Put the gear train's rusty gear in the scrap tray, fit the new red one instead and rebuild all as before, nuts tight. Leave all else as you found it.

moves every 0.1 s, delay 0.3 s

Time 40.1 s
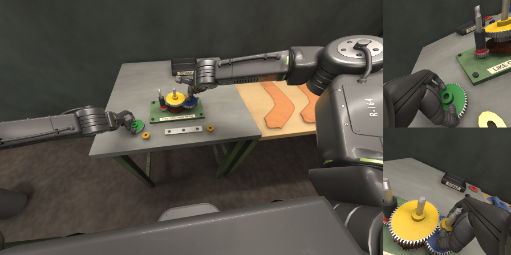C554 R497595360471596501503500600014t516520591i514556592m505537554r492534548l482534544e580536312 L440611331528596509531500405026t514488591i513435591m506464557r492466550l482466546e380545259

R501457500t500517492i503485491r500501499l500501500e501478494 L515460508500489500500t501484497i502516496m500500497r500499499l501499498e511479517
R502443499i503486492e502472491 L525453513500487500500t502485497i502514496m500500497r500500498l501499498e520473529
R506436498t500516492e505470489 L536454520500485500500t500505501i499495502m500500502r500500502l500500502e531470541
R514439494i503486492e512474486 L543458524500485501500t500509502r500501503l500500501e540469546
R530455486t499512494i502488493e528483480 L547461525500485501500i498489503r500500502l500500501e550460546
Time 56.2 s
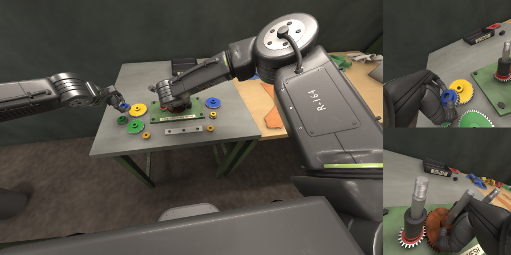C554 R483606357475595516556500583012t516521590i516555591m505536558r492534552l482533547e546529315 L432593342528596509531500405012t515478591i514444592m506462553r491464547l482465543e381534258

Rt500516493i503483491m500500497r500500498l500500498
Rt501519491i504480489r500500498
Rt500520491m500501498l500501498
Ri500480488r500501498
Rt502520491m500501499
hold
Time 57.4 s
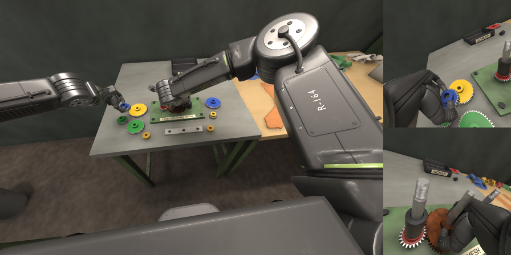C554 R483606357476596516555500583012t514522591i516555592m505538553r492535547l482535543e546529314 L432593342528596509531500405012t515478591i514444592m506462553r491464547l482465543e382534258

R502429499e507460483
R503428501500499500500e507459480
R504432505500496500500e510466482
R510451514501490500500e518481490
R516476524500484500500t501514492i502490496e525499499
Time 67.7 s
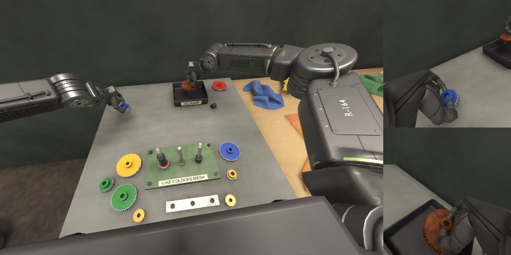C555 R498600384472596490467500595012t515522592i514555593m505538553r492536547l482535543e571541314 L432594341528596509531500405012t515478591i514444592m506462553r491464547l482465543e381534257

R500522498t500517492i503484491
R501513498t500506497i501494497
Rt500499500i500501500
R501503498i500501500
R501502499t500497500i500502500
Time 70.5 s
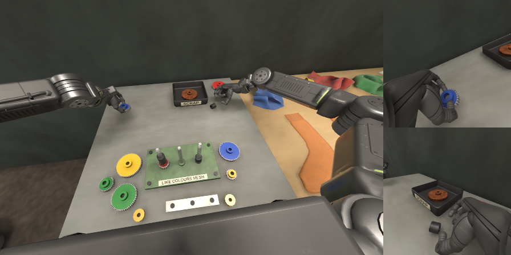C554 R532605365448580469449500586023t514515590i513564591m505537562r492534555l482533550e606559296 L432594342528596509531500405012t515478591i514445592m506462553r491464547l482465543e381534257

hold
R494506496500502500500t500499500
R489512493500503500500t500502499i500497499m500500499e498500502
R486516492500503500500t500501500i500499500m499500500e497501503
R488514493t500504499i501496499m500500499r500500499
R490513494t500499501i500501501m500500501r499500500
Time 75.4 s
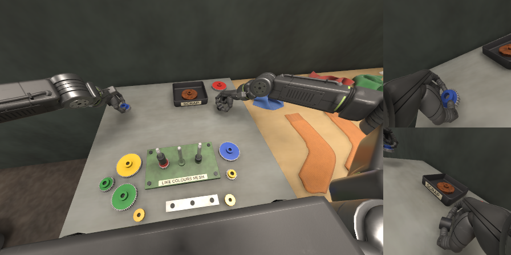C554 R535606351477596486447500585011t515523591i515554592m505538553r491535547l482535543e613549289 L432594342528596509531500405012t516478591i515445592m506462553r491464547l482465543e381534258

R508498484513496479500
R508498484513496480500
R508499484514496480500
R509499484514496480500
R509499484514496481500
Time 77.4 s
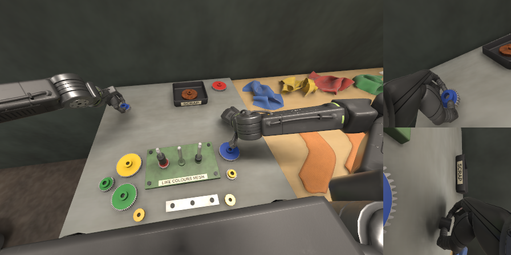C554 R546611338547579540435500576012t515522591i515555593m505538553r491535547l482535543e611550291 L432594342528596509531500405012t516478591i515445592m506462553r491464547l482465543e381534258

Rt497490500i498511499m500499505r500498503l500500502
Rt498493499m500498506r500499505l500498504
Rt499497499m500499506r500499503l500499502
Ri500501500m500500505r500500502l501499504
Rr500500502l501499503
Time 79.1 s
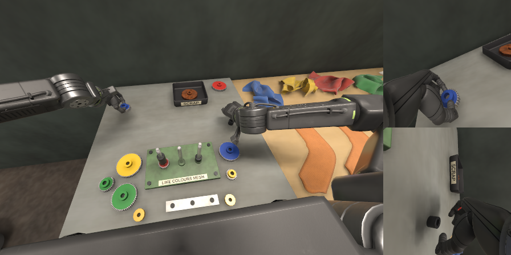C554 R546601339545582536438500578023t513514590i514564591m505536562r491534555l482533550e613546289 L432594342528596509531500405012t516478591i515445592m506462553r491464547l482465543e381534258

R498481548491514517500t500499500
R497489557492515517500
R498495562492515517500i500501500
R498498564493515518500
R498500565494514518500e473504525
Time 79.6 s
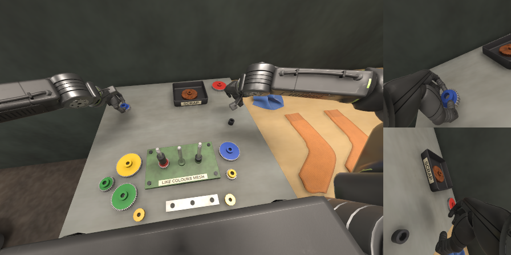C554 R544590354531594515455500589022t513515590i513564591m505536562r492534556l482533550e609540293 L432594342528596509531500405012t516478591i515445592m506462553r491464547l482465543e381534258

R498500565496515519500e469504526
R497500565497515518500
R498502564498515518500
R498504562498515519500
R499513553499515519500
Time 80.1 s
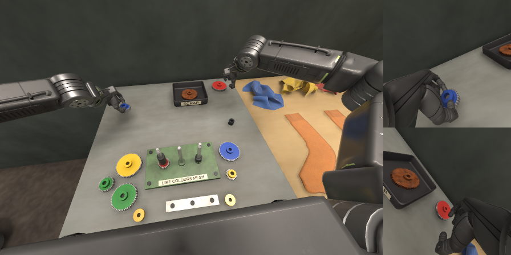C554 R542589382506600500475501597023t513515590i514564591m505536562r492534556l482533550e597541303 L432593342528596509531500405012t516478591i515445592m506462553r491464547l482465543e381534257

R499523543500515518500
R500532528500513516500
R501535516501511514500
R501527506501508509500
hold
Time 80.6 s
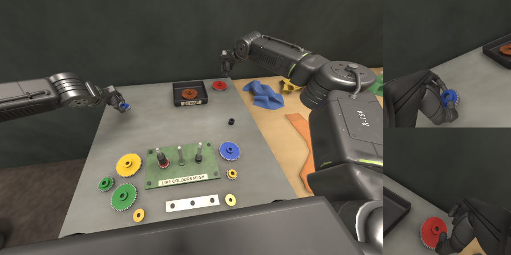C555 R540595403479598498496501600023t513515590i514564591m505536562r492534556l482533550e582549312 L432593342528596509531500405012t516478591i515445592m506462553r491464547l482465543e381534257

R501505499
hold
hold
hold
R499511497e497503501
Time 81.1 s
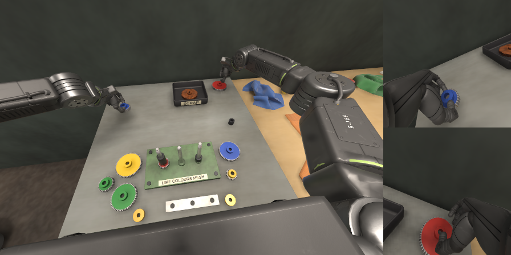C554 R540602405471596501503500600023t513515590i514564591m505536562r492534556l482533550e582554312 L432593342528596509531500405012t516478591i515445592m506462553r491464547l482465543e381534257

R499522496e497507500
R499527496
R500525497t500502500i500497500
R500516498t501504500i501495500
R500508499
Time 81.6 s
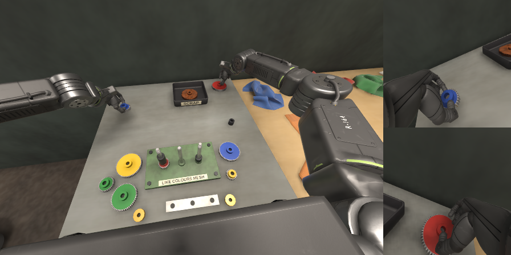C554 R540608405471596501503500600023t513515590i514564591m505536562r492534556l482533550e581556312 L432594342528596509531500405012t516478591i515445592m506462553r491464547l482465543e381534257

Ri501495500
R500503499t500503501i500496501
Ri500496501
Rt500503501i500496501
Rt500501500i501495500
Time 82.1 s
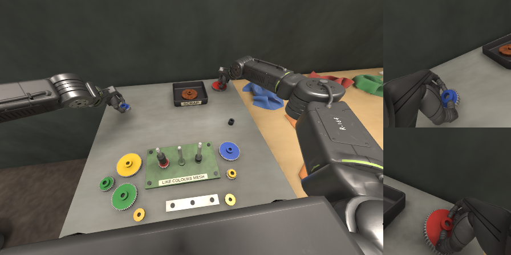C554 R540612405471596501503500600016t514518590i515556591m505536562r492534556l482533550e581558313 L432594342528596509531500405012t516478591i515445592m506462553r491464547l482465543e381534258

Rt500503500i501497499
Rt501512497i502490495m500500498r500500498l501500498
Rt501519493i503484490m500500497
Rt501521491i503481488r500500497
Rt502522490i504479487m500500497l501500498
Rm500500497r500500498
Rr500500498l500500498
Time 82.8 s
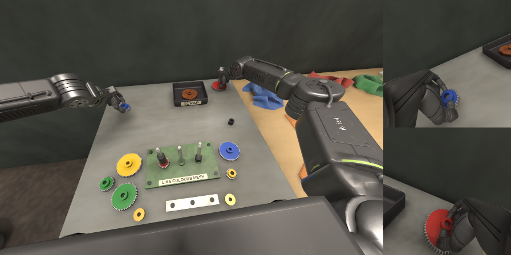C554 R540612405471596501503500600012t515521590i515555591m505537560r492534554l482533549e581558313 L432594342528596509531500405012t516478591i515445592m506462553r491464547l482465543e381534258

Rm500500497r500500498l500500498
R500502498
R500495498m500500498r500500498l500500498
R498486497500501500500m500500498r500500498
R490475490500505501500
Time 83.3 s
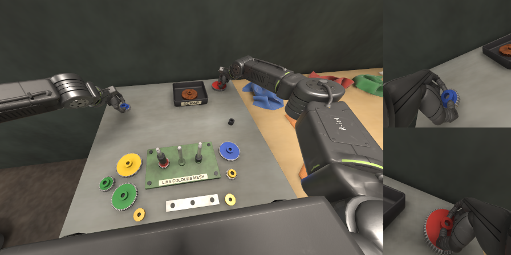C554 R540612405471596501503500600012t516521591i515555592m505537556r492534551l482533546e581558313 L432594342528596509531500405012t516478591i515445592m506462553r491464547l482465543e381534258

R479464481501509501500t500519490i504481488m500501498r500501498l500501499
R468461471501511500500t501521488i505479486
R459465465500512500500
R455469463500512500500r500501499l500501499e496478501
R453471462500512500500t501521488e490479503
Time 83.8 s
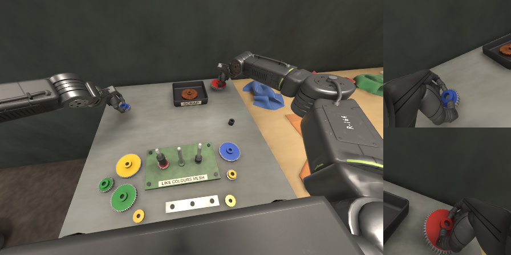C555 R535604401471596503509500600012t515521591i515555592m505537553r492534548l482533544e584551310 L432594341528596509531500405012t516478591i515445592m506462553r491464547l482465543e381534257

R453471461500512500500e484478505
R453472460500512500500e478480507
R453471461500512500500i505478485r499501499l500501500e474480507
R453471461500512500500e467470506
R452471461499512500500e459458503
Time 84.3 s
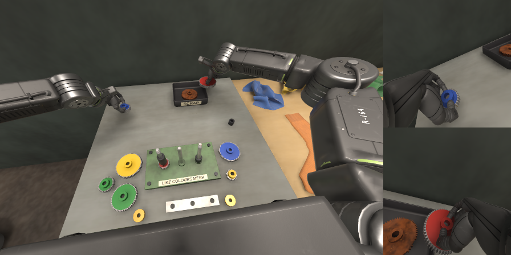C555 R517592386472596508527500596012t515522592i514555593m505538553r492535547l482535543e581542311 L432594341528596509531500405012t516478591i515445592m506462553r491464547l482465543e381534257

R453472460499512500500e453450499
R454472461500512500500e448447493
R456473462500512500500e445449488
R462475467500511500500e447454484
R469479473500509500500e454462482
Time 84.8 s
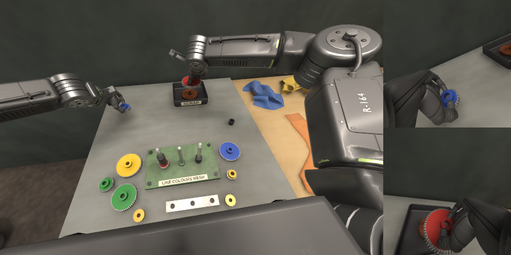C555 R496582370473596513544500590012t515522592i514555593m505538553r491536547l481535543e565526312 L432594341528596509531500405012t516478591i515445592m506462553r491464547l482465543e381534257

R481485482500506500500e469476487
Re484489493
hold
hold
hold
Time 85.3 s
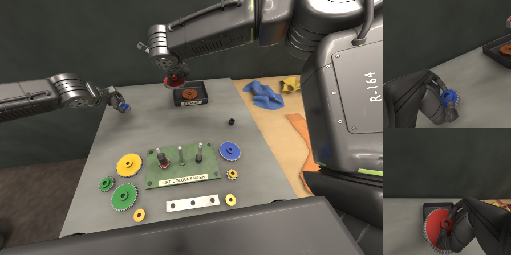C554 R483574359476596517556500583012t515522592i514555593m505538553r491536547l481535543e550511306 L433594342528596509531500405012t516478591i515445592m506462553r491464547l482465543e382534257

hold
hold
hold
hold
hold
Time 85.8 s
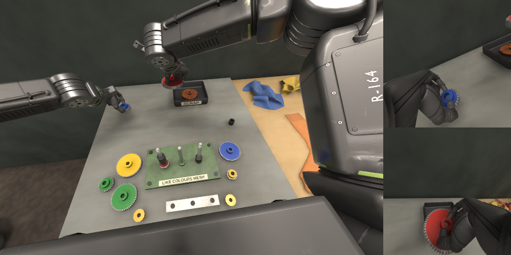C555 R482573358476596517556500583012t515522592i514555593m505538553r491536547l481535543e549511306 L433594342528596509531500405012t516478591i515445592m506462553r491464547l482465543e381534257

B497500500
R502497498 B489500500
B476500500
B464500501
B454499501
B446499501
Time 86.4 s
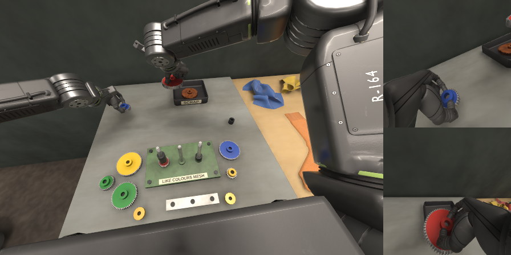C555 R483574357476596516556500583012t515522592i514555593m505538553r491536547l481535543e550510304 L433594341528596508531499405012t516478591i515445592m506462553r491464547l482465543e382534255

B440499501
B437500501
B437500501
B438500501
B443499501
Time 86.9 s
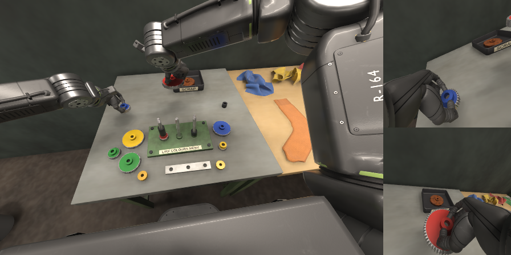C555 R483573358476596516556500583012t515522592i514555593m505538553r491536547l481535543e549510309 L432593341528596509531500405012t516478591i515445592m506462553r491464547l482465543e381534260

Lt500486494i503515491 B450499501
R502499501 B459499501
B469500500
B481500500
hold
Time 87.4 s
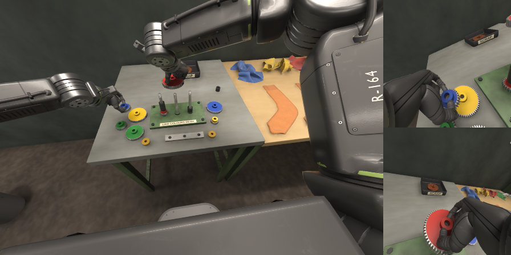C554 R482573359475596517556500583012t515522592i514555593m505538553r491536547l481535543e549511307 L432593342528596509531500405012t515478591i515445592m506462553r491464547l482465543e381534259

hold
hold
hold
hold
hold
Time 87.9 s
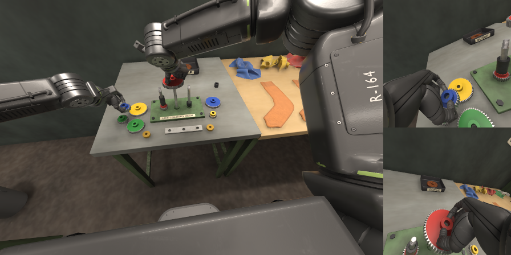C555 R483574359476596516556500583012t515522592i514555593m505538553r491536547l481535543e549511305 L433594342528596509531500405012t515478591i515445592m506462553r491464547l482465543e382534257

hold
hold
R502507499
R503516498 Lt500487494i502514492
R503519498 L501498498
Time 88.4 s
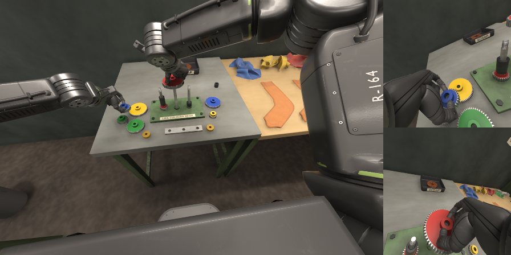C555 R483573358476596516556500583012t515522592i514555593m505538553r491536547l481535543e549511306 L433594342528596509531500405012t515478591i515445592m506462553r491464547l482465543e381534257

R503517499 Lt501488495i503513493
R502518499
R501522499
R501531499e492515507 Lt500488495
R502539499e491518508
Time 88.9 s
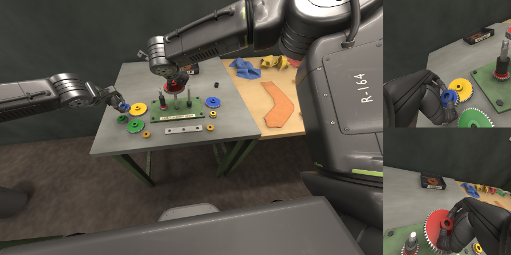C554 R483581358476596516556500583012t515522592i514555593m505538553r491536547l481535543e549514308 L432593342528596509531500405012t515478591i515445592m506462553r491464547l482465543e381534257

R502542499e490521509
R501542499e490525510
R501536499e492524509
R501529499t500516491i504483489e496523508
R501518499t500506497i501493497
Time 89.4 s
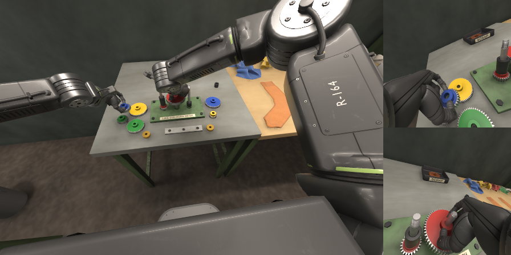C554 R483597358476596517556500583012t514522592i514555593m505538553r491536547l481535543e546522311 L432594342528596509531500405012t514478591i516445592m506462553r491464547l482465543e381534257

Rt500499500i500501500 Lt502489495i501512493
R502501499t500498500i500501500
R502497499t500497500i500502500
R501486500t500497500i500502500
R501471499t500495499i500506499m500500501r500499501l500499501 L501497499500499500500
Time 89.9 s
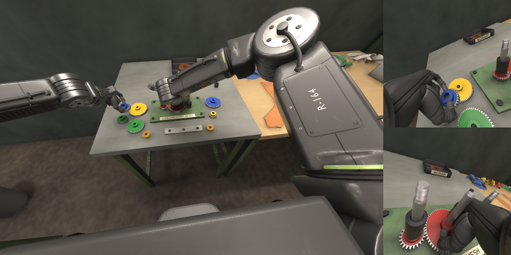C554 R483605358476596517556500583014t514520592i514557593m505538553r491536547l481535543e545527313 L432593342528596509531500405012t515478591i516445592m506462553r491464547l482465543e381534257

R501453499t499494499i499507499m500499505l500500502e508476492 L503486499500496500500t501488495i501513493
R503440499t499497499m500498506r500498505l500499503e511469488 L507474500500491500500
R509434500500498500500t500499499m500499506r500499504l501498505e518468487 L517465503500486500500
R519437503500495500500m500500505l501499503e528472487 L528462507500482500500
R536455508500490500500r500500502l500500502e545482489 L542467512500480501500
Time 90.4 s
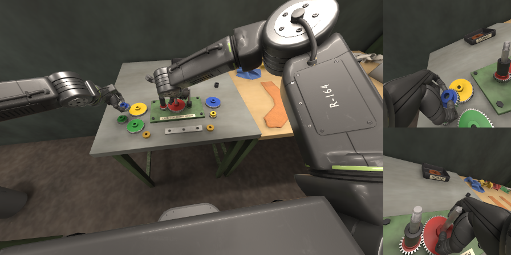C554 R483592358475596517556500583024t513514591i513563592m505536557r491535549l481535545e548520311 L433590342528596510535500406012t516478591i514445592m506462553r491464547l482465543e382532257

R551477513500485500500t500501500l500500501e558494491 L553474515500479501500
R560502515500483500500m500500501r500500502e565507493 L560479517501479501500
R562518515500482500500i500499499l500500501e564517493 L563482517501479500500e567467545
R561528514500482500500r500500502l501500501e561523492 L563484517501479500500e578461538
R560532513500482500500e559533491 L562484517500480500500e588459529
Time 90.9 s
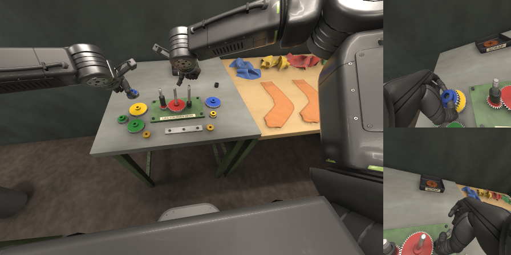C554 R498576363473596513542500591023t513515590i513564592m505536562r491534553l481534548e567513306 L450578347523596517560500420012t516478591i514445592m506462553r491464547l482465543e396521273

R556538512500482500500r500500502e555540491 L561485517501480500500e593465521
R550544511500482500500l500499501e547546491 L559489516501481500500e586482518
R537546508500483500500e534544494 L546502512501485500500e566499517
R522544505500486500500 L530514507501490500500
R509530502501491500500 L514516503
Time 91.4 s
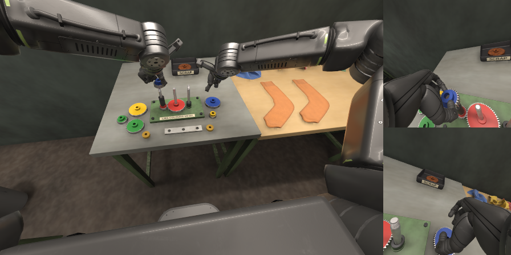C554 R522590369471596505517500599022t513515590i514563591m505536562r491534555l482533549e591527303 L475572356517596524582500442012t516478591i514445592m506462553r491464547l482465543e431506285

R502515500
hold
L499499498500500500500
R500499498500500500500
hold
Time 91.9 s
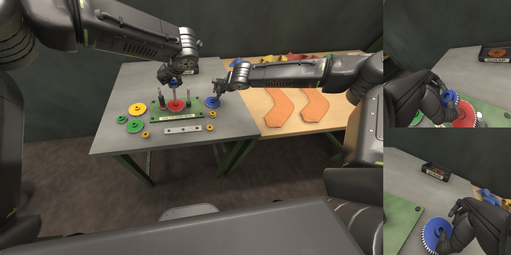C555 R528602370470596501504500600022t513515590i514563591m505536562r491534556l482533550e597536302 L483576358514596526586500450012t516478591i514445592m506462553r491464547l482465543e442508289

hold
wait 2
R497498499 L498499498
L497499498
hold
R498499499
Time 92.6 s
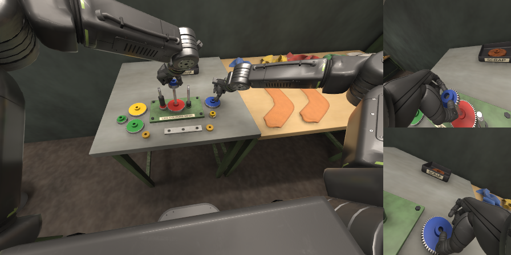C554 R528602370470595501503500600022t513515590i514563591m505536562r491534556l482533550e597536302 L483576358514596525586500450012t516478591i514445592m506462553r491464547l482465543e442509289

hold
hold
R499501499 L499500498
R499510499 L499504499
R499521499 L499510499
R499526499 L499514500
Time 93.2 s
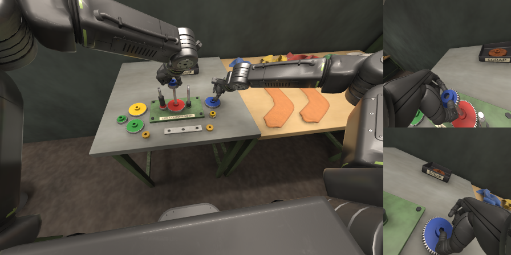C554 R527602370470595501504500600022t513515590i514563591m505536562r491534556l482533550e596536302 L482576358514596525586500450012t516478591i514445592m506462553r491464547l482465543e441508289

R499524499t500502500i500498500 L500516499500499499500
R499516499500500499500t501504500i501495500 L500522499
Rt501505500 L500530498
Ri501496501 L499537498e507518511
Ri500496501 L500540499e508519511
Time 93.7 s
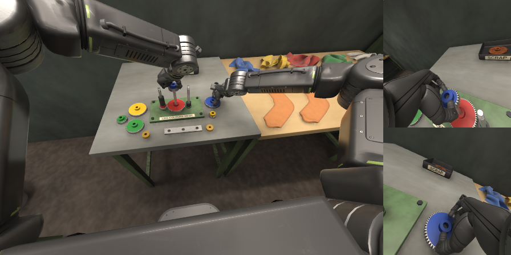C555 R527611370470596501503500600021t513516590i514562591m505536562r491534556l482533550e595541304 L482581358514596525587500450012t516478591i514445592m506462553r491464547l482465543e442512291

Ri500496501 L500535499e507517509
R500503499t499499501i500495501 L500527499t500490496i502510495
Rt499498500i500495500 L500516499t500497499i501504499
Rt500507498i501494497m500500499r500500499l501500499 L500508499t500501500i500499500
Rt501516495i502487493m500500498r500500497l501500498 Lt500502500
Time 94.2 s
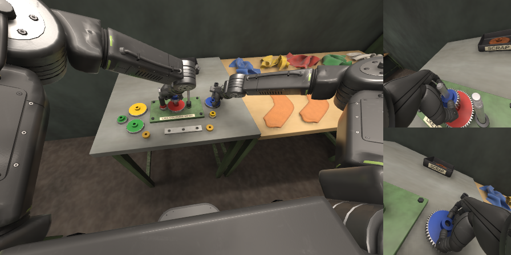C554 R527612370471596501503500600014t514519590i515556591m505536562r491534556l482533550e595541304 L482597358515596525587500451012t516478591i514445592m506462553r491464547l482465543e444519295

Rt502523492i504483490m500500497 L499498499t500502500i500498500
R500502499t502521492i504482489l501500498 L499486499t500503500i500498500
Rt502521491i504480488m500500497r500500498l501500498 L499472499t499505499i499494499m500500501r500501501l500501501
Rr500500498 L498455499500501500500i499494499m500501505l500500502
Rm500500497r500500498l500500498 L495443500500502500500t498503500r500501505l500501503e489472484
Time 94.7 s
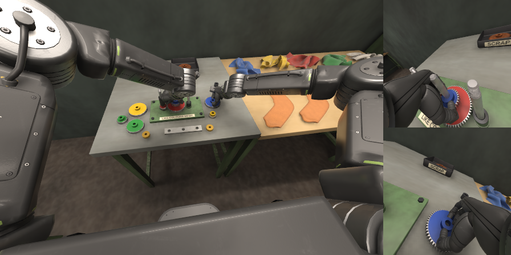C554 R527612370471596501503500600012t514521590i514555591m505536560r491534553l482533548e595541304 L482599358515596526587500450015t516480591i514442592m506462553r491464547l482465543e444519296

L483442499500506500500m500500505r500501504l501502505e477470480
R499501500m500500497r500500498l500500498 L470449499500511500500t499500500m500500505l501501503e463474477
R499494500 L454471499500516500500r501502503l500500502e448485477
R499485500 L444493498500520500500m500501503r500501503l500500501e438498478
R497469499i503479487m500501499r500501498l500501499e501482496 L440513498500522500500r500500502e428519482
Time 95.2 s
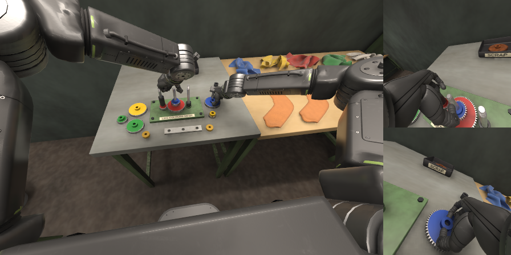C554 R527612371471596501503500600012t515522590i516555592m505536555r492533551l482533545e595541305 L478578358516596525584500445023t514485591i513436591m506463559r491466552l482467548e436509289

R495454497e501476494 L439523496500523500500r500499502l501501502e424536483
R489442494e498472495 L439529495500522500500e428543480
R483439493e494472496 L440532496500522500500e435547476
R475440491e488472499 L445537497500522500500e446546476
R468444489e482473502 L454541498501522500500e456548479
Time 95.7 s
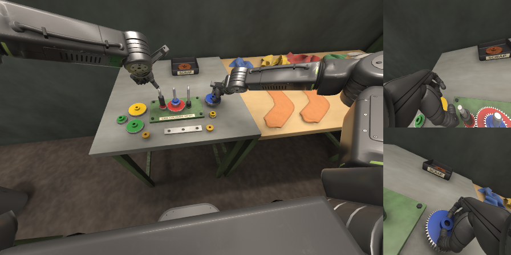C555 R526602370471596501504500600012t515522591i515555592m505537554r492534548l482534544e596534302 L457580357522596519565500424022t514485590i513436591m506464562r492467555l482467549e407515279

R461449487t502521488m500501499r500501499l500501499e476474505 L467543498501520500500e471541486
R456454485e471475507 L480541498501517500500
R452461483e467477508 L491528498500511500500
R453469483e465480508 L497514499500506500500
R462487486e471489508
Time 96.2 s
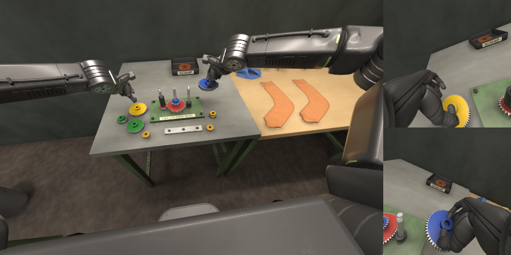C554 R514579366471596501504500600012t515522591i515555592m505538553r492535548l482534543e589523302 L437596356527596511538500407022t514485590i513436591m506464562r492466555l482467550e390533271

R474505489e479498508
R487510494e488502506
R495507497
hold
L501499498
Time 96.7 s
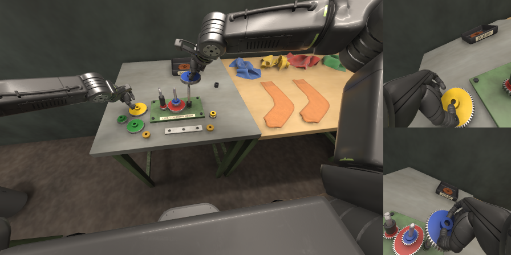C554 R497573360471596501504500600012t515522591i515555593m505538553r492535547l482535543e578518305 L436602356528596509531500405022t514485590i513436591m506464562r492466555l482467550e389535271

hold
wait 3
R503499499 L502499499
hold
L502499499
hold
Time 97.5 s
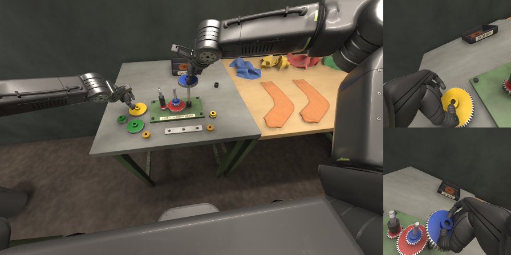C555 R497574360471596501504500600012t515522591i515555593m505538553r492535547l482535543e578519306 L436602356528596509531500405022t514485590i513436591m506464562r492466555l482467550e389535271

hold
hold
R501504498 L501511499
R501510497 L500521500
R501515497 L500527500
R500517498 L500524500t500498500i500503500
